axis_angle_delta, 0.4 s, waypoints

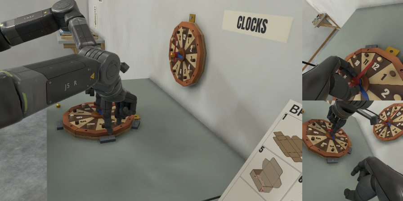R 414 -259 124, 0 0 -100, 64 77 0, 23, tips 15 20 124, 15 73 125, 7 43 74, -10 40 66, -21 39 60. L 418 0 72, -6 -4 -100, -29 -96 5, 20, tips 15 -28 125, 24 -62 126, 6 -63 126, -10 -42 60, -21 -40 55. Base. Camera 274 -843 455, 36 85 -39, 93 -37 5

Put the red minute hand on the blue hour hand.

right position: 0.0 0.0 0.0; rotation: 0.43 0.90 0.06 0.3; gripper: 2.3; thumb: 0.0 -0.1 0.0; index: 0.0 0.0 0.0; middle: 0.0 0.1 -0.2; ring: 0.0 0.0 0.0; little: -0.1 0.1 -0.1
left position: 0.0 0.0 1.0; gripper: 4.1; thumb: 0.0 1.0 0.0; index: 0.0 -1.2 0.0; middle: 0.0 -1.4 -0.1; ring: 0.0 0.0 0.2; little: 0.0 0.1 0.3
base: 0.0 0.1 0.0
